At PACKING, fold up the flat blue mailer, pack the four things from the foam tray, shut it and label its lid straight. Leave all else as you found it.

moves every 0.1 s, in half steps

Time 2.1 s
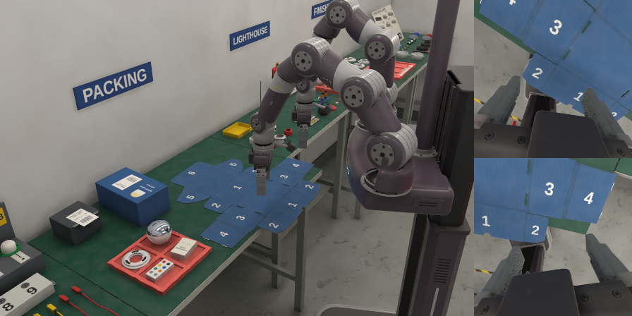C528 R553689628501600499519500598094e578568614 L513697565501600500518500598094e543583539

R502498498 L502498498
B500501495
B500503483
B499506466
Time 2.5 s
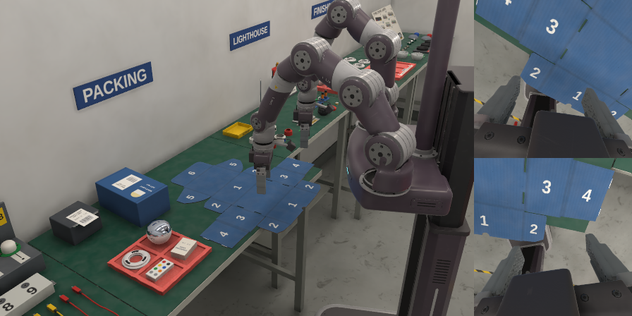C528 R555689630501600499522501598094e579568614 L513697567501600500521500598094e543583540

B499509450
B499511439
B500513431
B500513430
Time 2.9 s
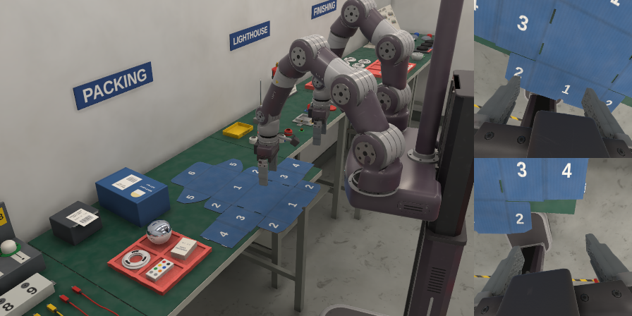C528 R571689634500600499539501592094e590568614 L518697580501600500538500592094e542583548

B499512433
B499510441
B499508454
B500506470
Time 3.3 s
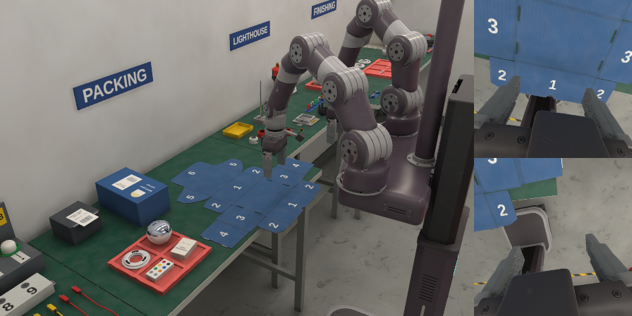C528 R585689635500600499553501585094e602568613 L524697591501600500552500585094e543583556

B500503487
hold
hold
hold
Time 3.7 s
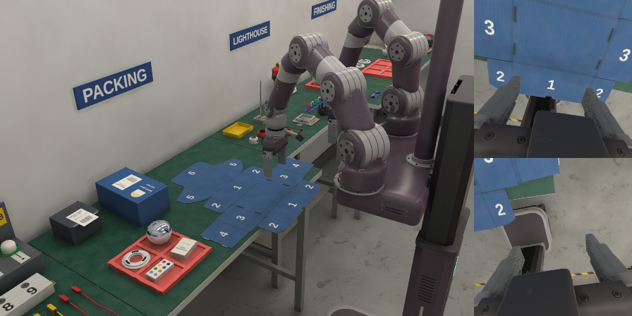C528 R585689636500600499554501584094e603568613 L524697591501600500553500585094e543583557

hold
hold
hold
hold
R479524492500500500460 L487518463500500500460
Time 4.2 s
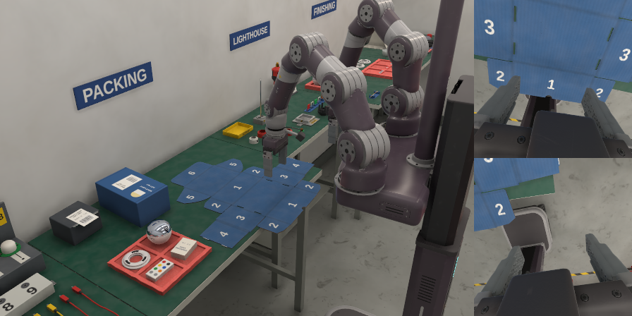C528 R585689635500600499554501584094e603568613 L525697591501600500553500585094e543583557

R460550486500500500460 L476538428500500500460
R449562481500500500460 L467548412500500500460
R448560483502500502460 L467546414502500500460
R448560483502500502460 L469546412500502500460
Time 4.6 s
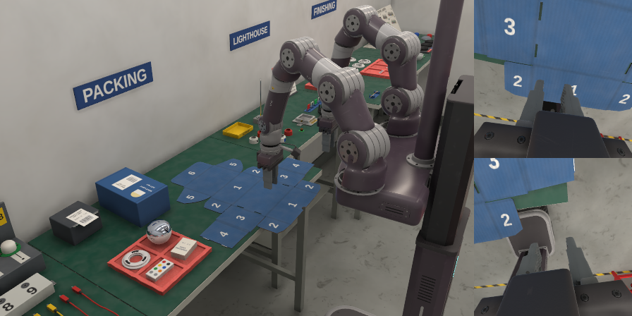C528 R576701633501600499554500584025e592578618 L518706575501600500553499585014e536585552

R451560482502500502475 L472546410500502502486
R451560482 L471548412
R448562483 L469548412
R448562483 L467546412
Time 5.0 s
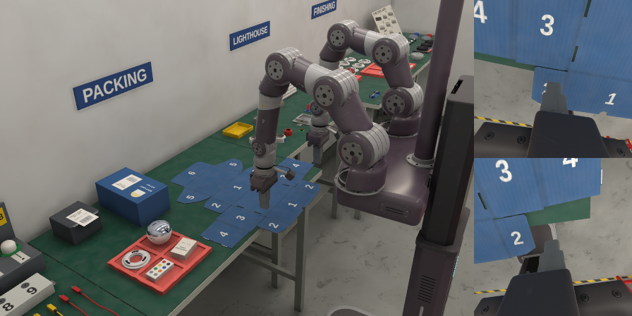C528 R566714629501600500554500584000e580589619 L512716557501600500554499584000e525591546

R452556486 L470542418
R471534490 L482526447
R489512496 L494510478
hold
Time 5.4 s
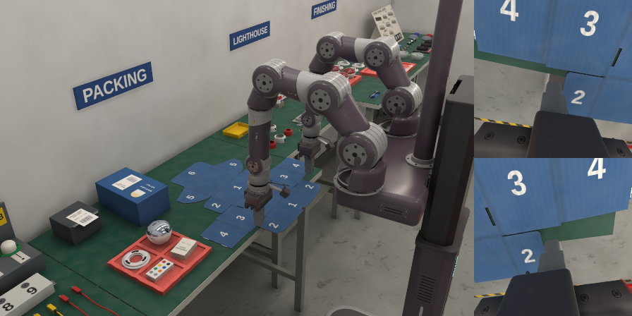C528 R559722627501600500554500584000e573597619 L508722546501600500554500584000e518596540

hold
hold
hold
hold
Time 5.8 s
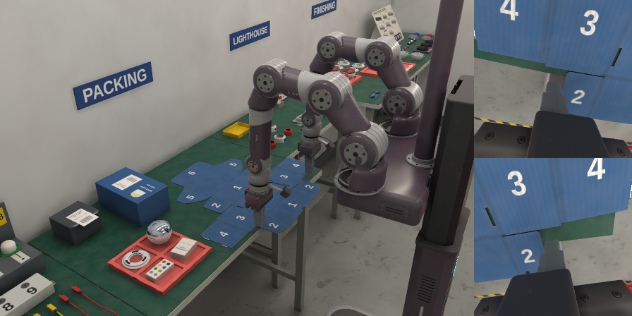C528 R559722627500600500554500584000e573597619 L508722546500600500554500584000e518596540

hold
hold
R501518494 L502520502
R498538491 L501540504
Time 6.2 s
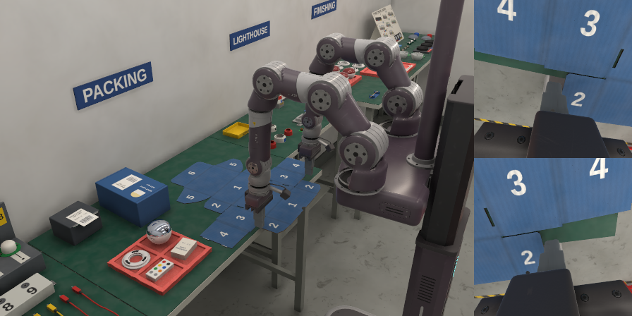C528 R559725627500600500554500584000e573598619 L508725546500600500554500584000e517598540

R498542491 L503540505
R497530493 L505528505
R496512489 L508512510
R495500487 L512500513
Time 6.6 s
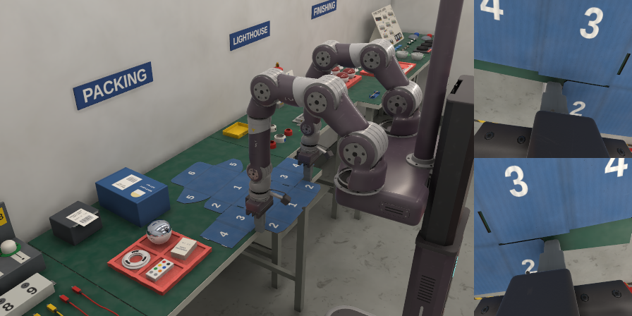C528 R558730625500600500554500584000e570604619 L509730548500600500554500584000e516603542

R496500489
L505500505500500500500
hold
hold
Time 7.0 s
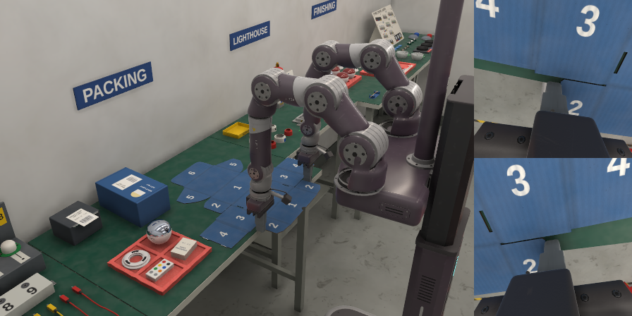C528 R558730625500600500554500584000e569604619 L509730548500600500554500584000e517603543

R497488493 L505492505
R495478493 L505480507
R494468489e500486492 L506468509e523474497
R491462484e504468482 L509460514e529468498
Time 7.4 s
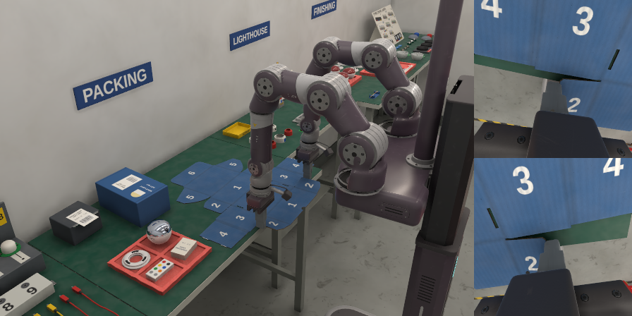C528 R557726624501600500555499584000e570601617 L510726549500600500554500584000e518600543

R486456477e506464473 L516456522e532464503
R482456470 L521458529
R483472474 L518472524
R492488488 L510488512
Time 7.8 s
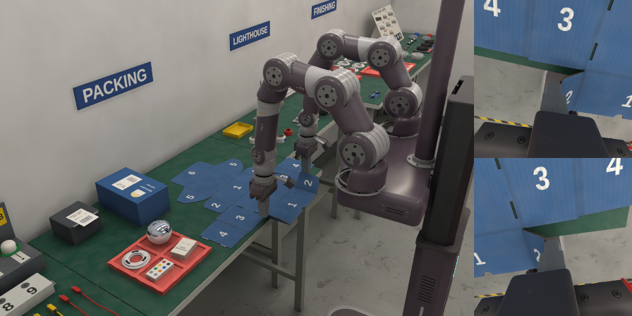C528 R555718620501600501554499584000e571593612 L512718553500600499554501584000e524593543

R512502519 L489502483
R530514543 L474514458
R525538536 L477538463
R513558515 L493558482
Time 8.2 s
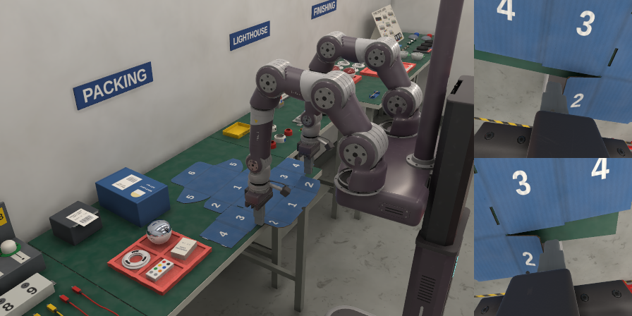C528 R559724626500600500554500584000e573597618 L508724547501600500554500584000e520596539

R501550494 L504550501
R495526487 L510526510
R491504484 L511504515
R493492484 L512492513
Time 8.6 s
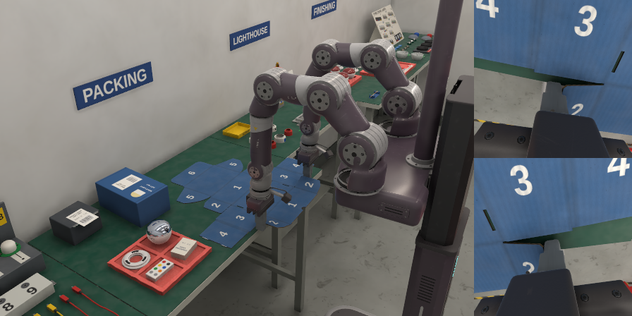C528 R557729624500600500554500584000e570603618 L510729549500600500554500584000e518603542

R493476486 L510476512
R491464484 L511464515
R486460477 L514460521
R483460472 L519460526
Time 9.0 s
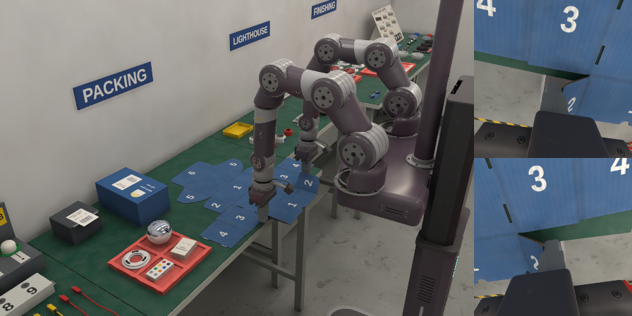C528 R555723621500600500555500584000e570597614 L511723552500600500554500584000e522597544

R478466467 L524464533
R475474462 L527472538
R470482455 L530482545
R469490453 L531492545
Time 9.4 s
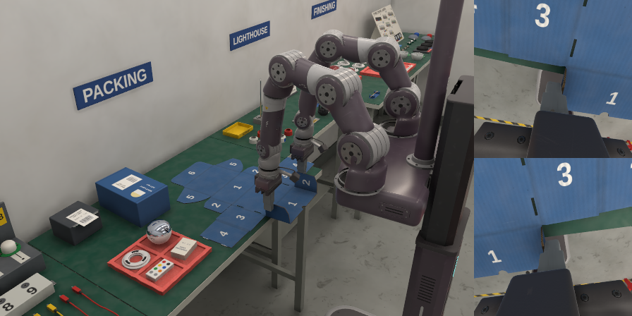C528 R550717613500600500554500584000e569593607 L516717560500600500554500584000e529592548

R471502453 L531502545
R472510457 L528512541
R477524463 L525524536
R481536472 L521536527
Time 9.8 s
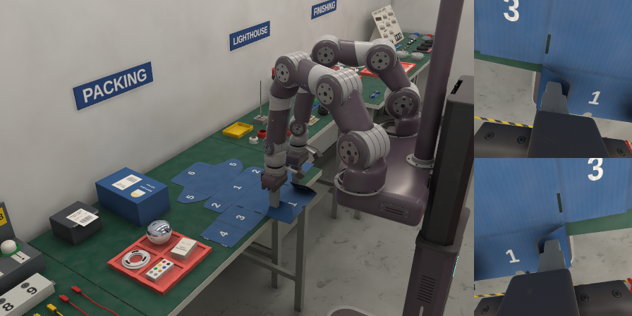C528 R544721604501600500554499584000e564595600 L522721569500600499554500584000e533595554

R490544482 L513544517
R496544489 L507546507
R501530496 L504530503
hold
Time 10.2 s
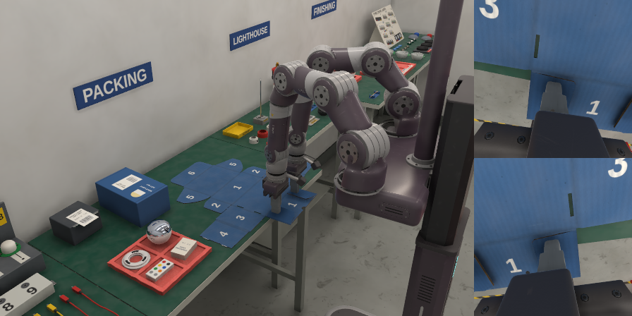C528 R543728602500600500554500584000e560603599 L524728571500600500554500584000e533603558

hold
hold
R505456505 L499456494
R508410512 L492412488
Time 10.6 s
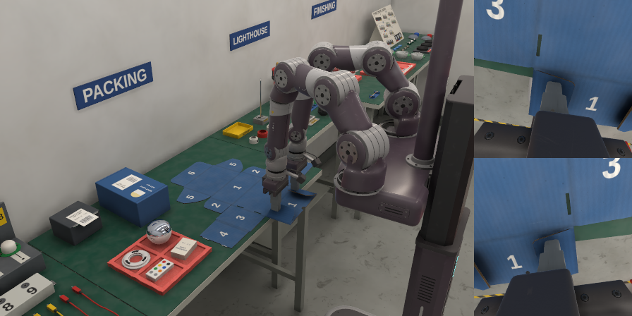C528 R543722603500600500554500584000e562600599 L523722571500600500554500584000e533600557

R509390524 L479390481
R510404541 L464404474
R501438574 L433438470
R495476601 L405474464
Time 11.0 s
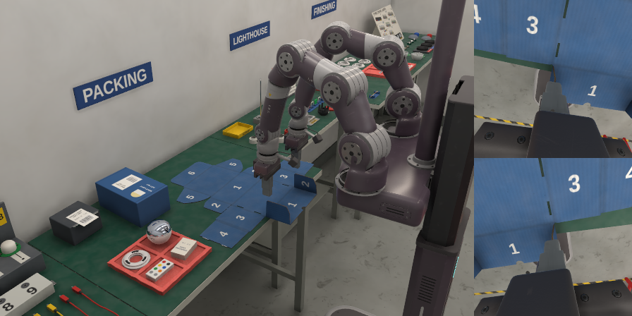C528 R544706614499600500554501584000e571586603 L513707566500600501554499584000e533585547

R488498616 L389498465
R482506615 L388506471
R467518599 L396520491
R450532586 L400532512
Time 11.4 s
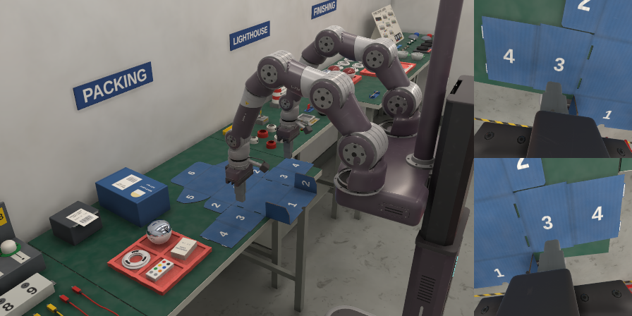C528 R537709635500600499554501584000e571591616 L491710563501600501554499584000e521591541

R435542578 L402542529
R429548575 L402548537499500504500
R428548573 L406548538
R433544568 L413544535
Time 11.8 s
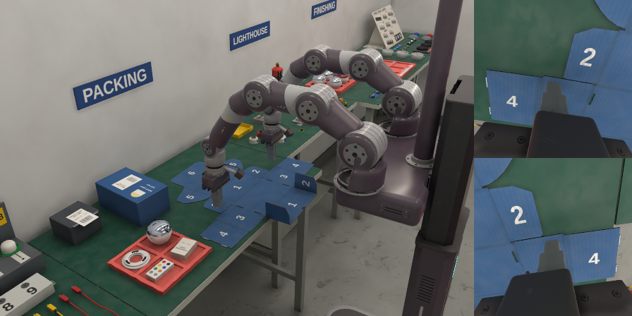C528 R524719649501600499554501584000e563609625 L473719570501600500554499584000e511608544

R459526542 L445526521
R487508516 L478508506
hold
L503496496
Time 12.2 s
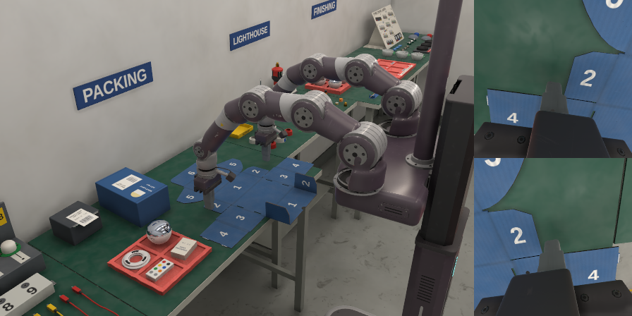C528 R518722654500600499554500584000e561617627 L466722572500600500554499584000e508616545

hold
hold
hold
R500498500
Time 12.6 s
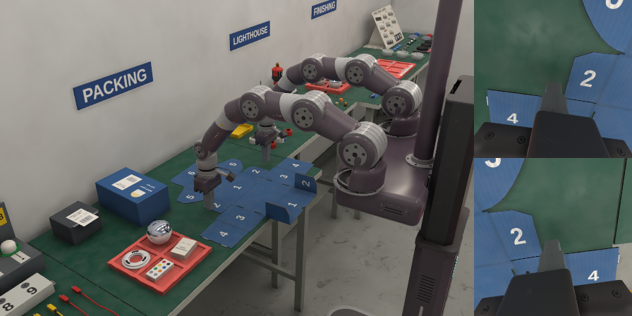C528 R518722654500600500554500584000e561617627 L466723572500600500554500584000e508616545

hold
hold
hold
R495520493 L505520507
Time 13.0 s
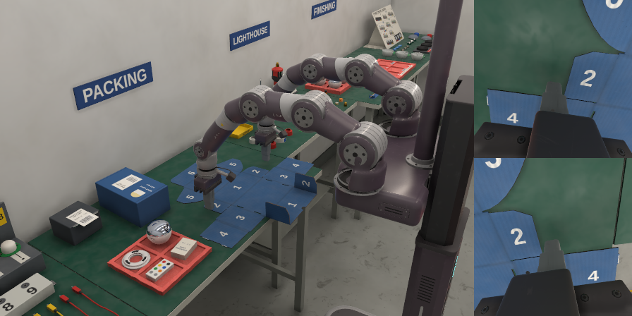C528 R518722654500600500554500584000e561617627 L466722572500600500554500584000e508616545

R491540486 L507538514
R491542486 L507540514
R494530491 L507528507
R496512491 L509512508
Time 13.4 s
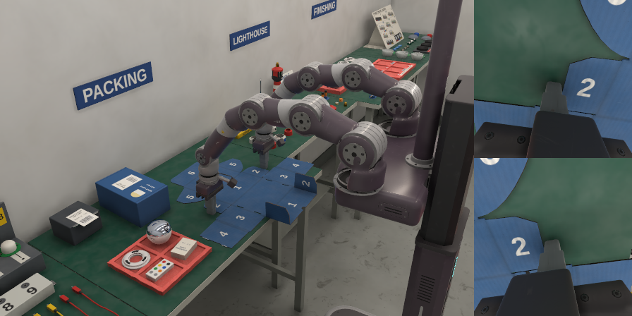C528 R516730652500600500554500584000e559624626 L467730575500600500554500584000e508623547

R495500485 L512502511
L508498510
hold
R497498495
hold
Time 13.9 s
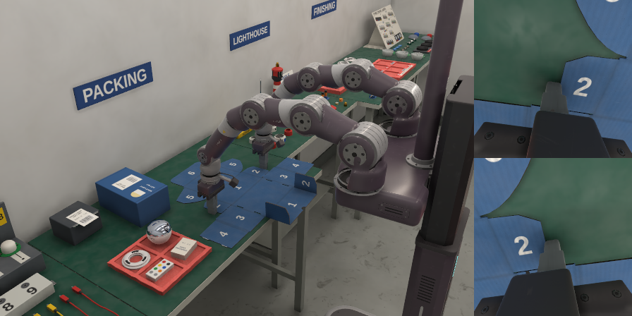C528 R516730651500600500554500584000e559624625 L468730576500600500554500584000e509623548

R497496493
R497488493 L505490505
R495480493 L507480507
R494468489 L508470510
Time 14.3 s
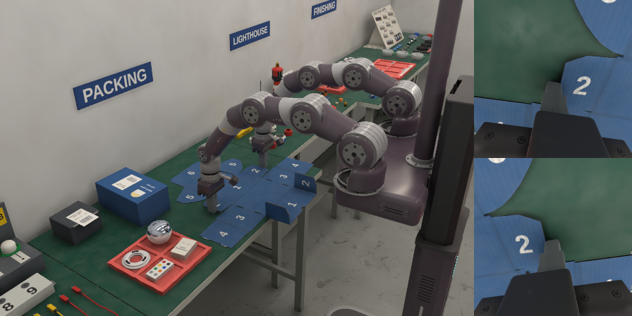C528 R515728651501600501554499584000e559623625 L468728576500600499554501584000e509622548

R491460482 L511462515
R487456475 L516456522
R482458470 L521456527
R485472474 L518470524
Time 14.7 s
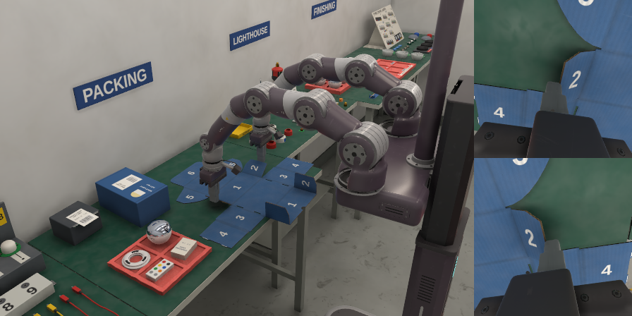C528 R513719647501600501554499584000e558616622 L470719580499600500554501584000e511615549

R495488487 L510488510
R515504517 L490502480500500498500
R530516541 L474514456
R527538536 L477538461
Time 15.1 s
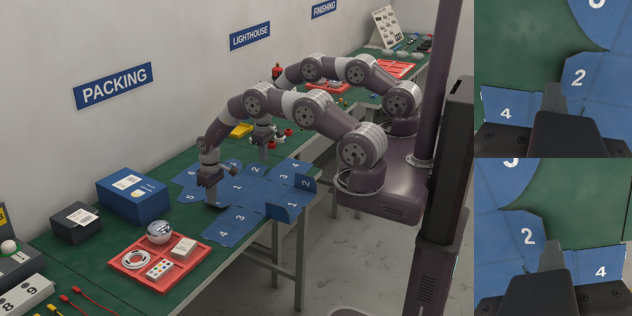C528 R516721652500600500554500584000e560616624 L467721575500600500554500584000e510615547

R513556515 L491558482
R501550496 L504550501
R493526486 L510526512
R491504484 L511504515
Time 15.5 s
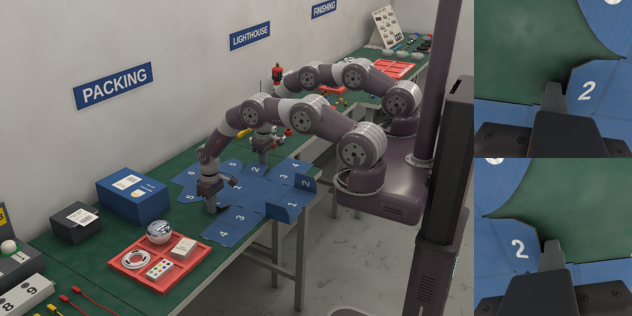C528 R515729651500600500554500584000e559623626 L468730576500600500554500584000e509623548

R495492485 L512492513
R495476485 L512476511
R491464482 L513464515
R486460477500500500500 L516460520
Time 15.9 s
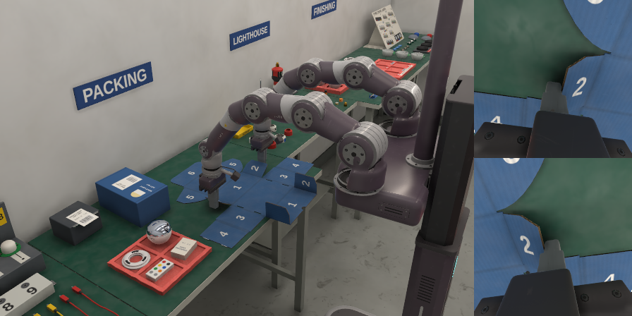C528 R514724648500600500554500584000e558620624 L470725579500600500554500584000e510619549

R483460472 L519458526
R481464465 L524464532
R476470460 L525470538
R472480456 L530482543
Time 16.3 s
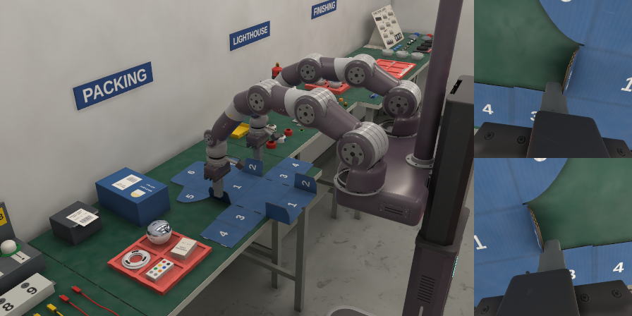C528 R509718641500600500554500584000e557615619 L474718586500600500554500584000e514614552

R469490453 L533490548
R471502453 L531502545
R474510458 L528510541
R477522465 L526524534
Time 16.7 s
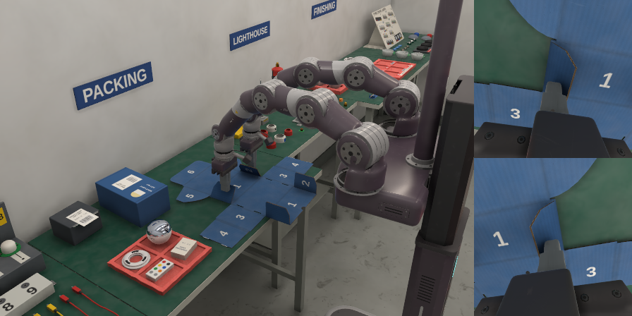C528 R503719632500600500554500584000e554616613 L480719595500600499554501584000e518616558

R483534472 L519534526
R490544480 L513544517
R496546489 L507546507
R499530496 L504530501
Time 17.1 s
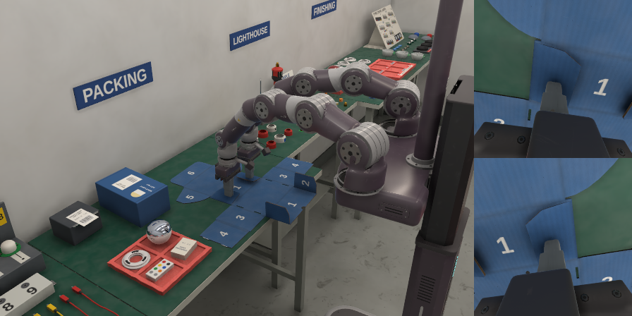C528 R501728628500600500554500584000e551624611 L482728599500600499554500584000e519624561

L502512498
R502502500
hold
R502494500 L503496496
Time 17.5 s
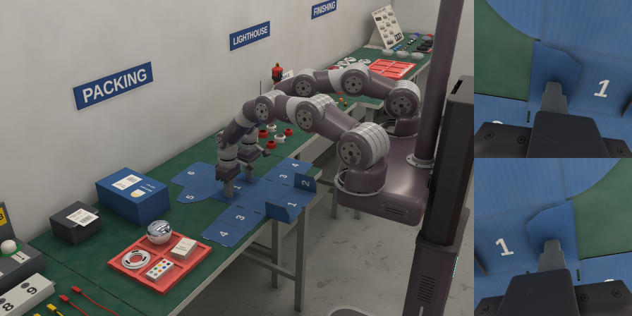C528 R501728628500600500554500584000e551626611 L482728599500600500554500584000e519626561

R505458505 L499460494
R508416510 L497418487500500500500
R518394514 L492392478
R532402521 L493398464
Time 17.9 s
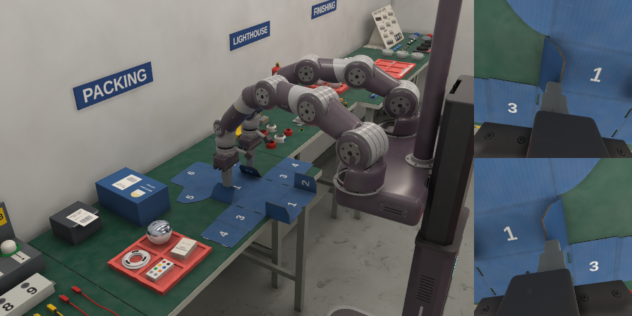C528 R502715630500600500554500584000e554613612 L481715597500600500554500584000e519613558

R554434536 L487432436
R575470550 L482470410
R588494557 L481494396
R594502558 L481502392
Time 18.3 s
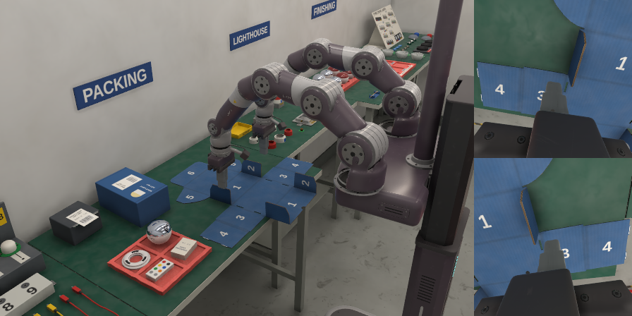C528 R518707642499600500554501584000e562602617 L477707578500600501554500584000e517601549

R594514558 L483512392
R591524555 L485522393
R587530555 L485530397
R589532555 L483534396
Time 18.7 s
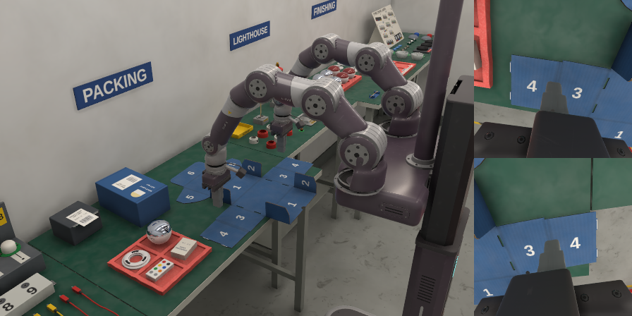C528 R536712654499600499554501584000e570600626 L474712556500600501554499584000e512599537

R589532555 L483534396
R587532553 L484532399
R589532553 L486532399
R584530550 L487530405
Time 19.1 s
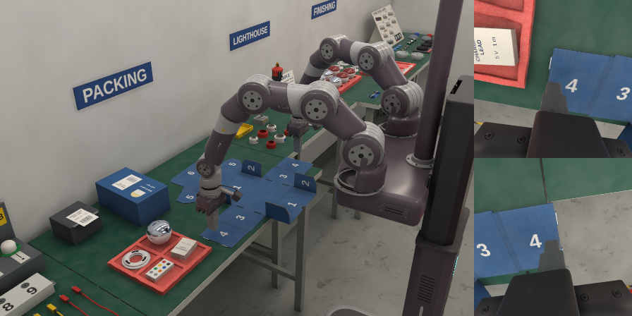C528 R554719665499600499554501584000e579603636 L470719535500600501554499584000e506602525

R553518531 L490520439
R520506512502500498500 L497506475
hold
L500498500
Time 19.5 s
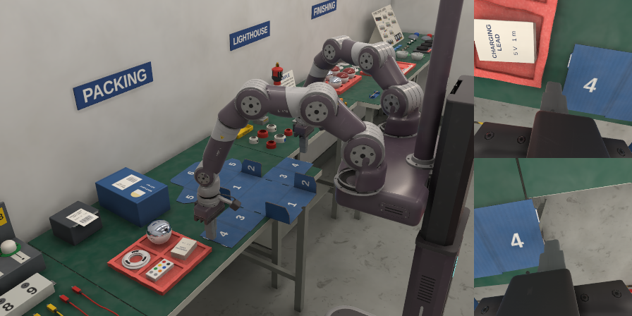C528 R558721668500600500554500584000e582605639 L470721530500600500554500584000e505604521

hold
hold
R502498498
R505498497 L502496498
hold
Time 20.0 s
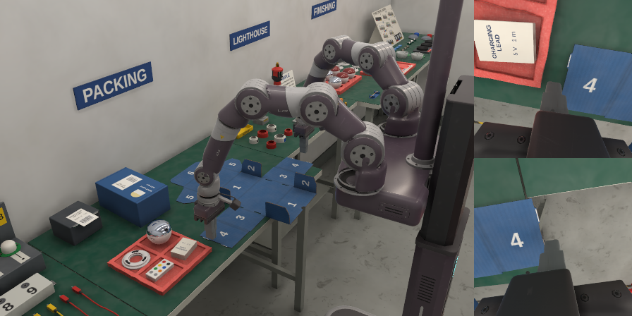C528 R558721668500600500554500584000e582605639 L470721530500600500554500584000e505604521

hold
hold
R496522499 L504524503
R490544500 L507546507
